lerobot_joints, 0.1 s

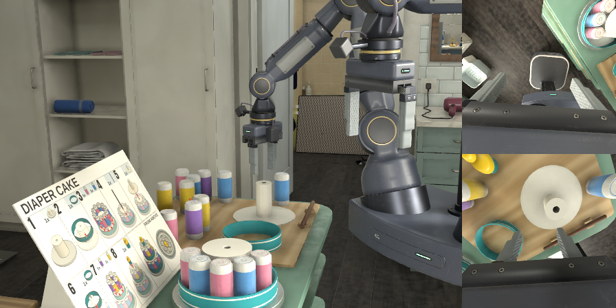R joints 38 -1 -9 120 -18 47 38, 244 -449 163, 1 0 -100, -96 -27 -1, 59. L joints -23 13 -1 85 -18 90 24, 416 161 375, 0 0 -100, 0 -100 0, 110. Torso joints 576. Base. Camera 1102 884 576, -48 -85 -23, -87 50 -2
{"right_j1.pos": 37.9, "right_j2.pos": -1.3, "right_j3.pos": -9.0, "right_j4.pos": 120.1, "right_j5.pos": -18.3, "right_j6.pos": 47.4, "right_j7.pos": 38.2, "right_grip.pos": 54, "left_j1.pos": -23.4, "left_j2.pos": 12.8, "left_j3.pos": -1.0, "left_j4.pos": 84.8, "left_j5.pos": -18.2, "left_j6.pos": 90.4, "left_j7.pos": 23.5, "left_grip.pos": 100, "t1.pos": 576.4, "forward.pos": 0.0, "left.pos": 0.0, "turn_left.pos": 0.0}

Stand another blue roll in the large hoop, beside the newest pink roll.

{"right_j1.pos": 42.8, "right_j2.pos": -2.5, "right_j3.pos": -14.9, "right_j4.pos": 118.7, "right_j5.pos": -15.1, "right_j6.pos": 47.4, "right_j7.pos": 28.2, "right_grip.pos": 54, "left_j1.pos": -23.4, "left_j2.pos": 12.7, "left_j3.pos": -1.0, "left_j4.pos": 84.8, "left_j5.pos": -18.2, "left_j6.pos": 90.4, "left_j7.pos": 23.6, "left_grip.pos": 100, "t1.pos": 576.4, "forward.pos": 0.0, "left.pos": 0.0, "turn_left.pos": 0.0}
